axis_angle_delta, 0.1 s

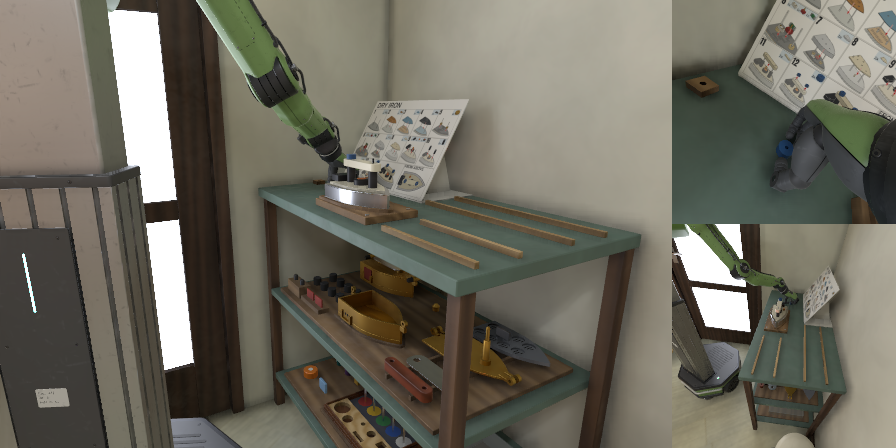R 525 -494 799, 16 5 -99, 57 -82 5, 20, tips 17 22 107, 17 72 107, 6 44 74, -10 40 66. Base. Camera -775 -401 1050, 96 -6 -26, -6 -100 -1

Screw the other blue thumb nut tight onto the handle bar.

position: -0.1 0.0 -0.2; gripper: 2.0; index: 0.0 0.0 0.0; middle: 0.0 0.0 0.0; ring: 0.0 0.0 0.0
base: 0.0 0.0 0.0
